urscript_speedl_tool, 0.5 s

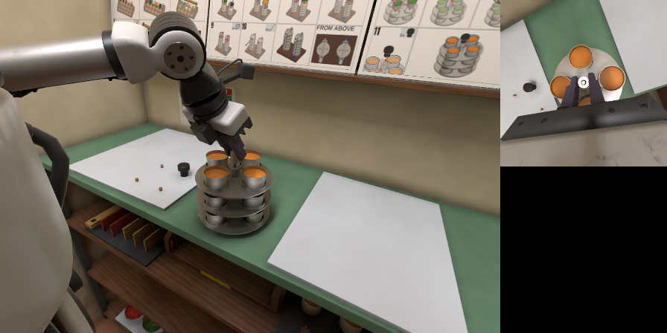R -20 204 437, 33 85 42, 78 0 -62, 19. Camera 364, 2 48 88, 100 -5 0

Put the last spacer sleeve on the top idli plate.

speedl(in_tool([-0.014, 0.000, 0.022, 0.00, 0.00, 0.00]), a=5)
rq_move(234)
